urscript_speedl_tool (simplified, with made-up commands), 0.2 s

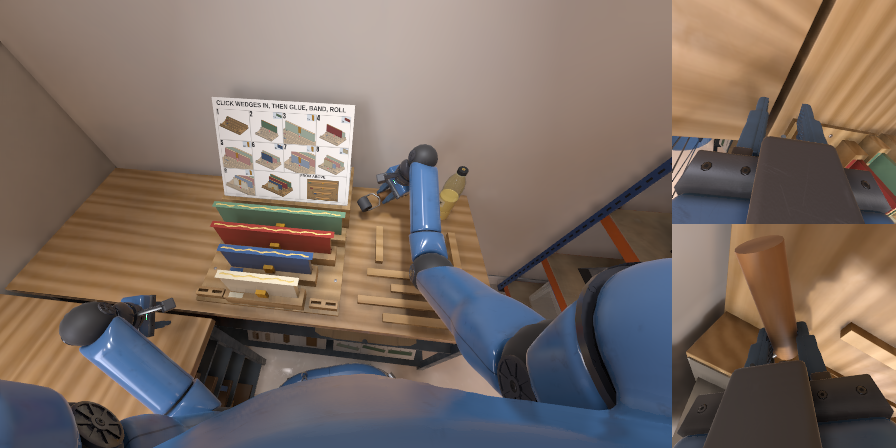R 170 661 599, -31 92 22, 45 35 -83, 30. L -464 689 196, -5 94 34, -14 -34 93, 36. Base. Camera 739, 0 81 58, 100 0 0

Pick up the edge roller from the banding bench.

right: speedl(in_tool([-0.090, -0.019, -0.110, 0.49, 0.09, -0.95]), a=5)
right: rq_move(255)
left: speedl(in_tool([0.000, 0.000, 0.000, 0.00, 0.00, 0.00]), a=5)
left: rq_move(158)
set_base([0.000, 0.000, 0.00])
